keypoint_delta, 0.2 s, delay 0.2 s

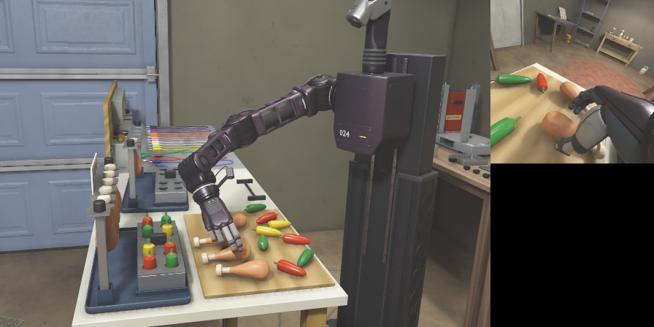R -18 477 1027, 34 93 10, 28 0 -96, 50, tips 12 8 105, 20 71 105, 5 70 105, -9 34 55, -18 33 50. Base. Camera 535, 1 27 96, 100 -2 0

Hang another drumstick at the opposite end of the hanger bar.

R501522500502501488495501514t500507500i500492500m500492500r500500500l500500499
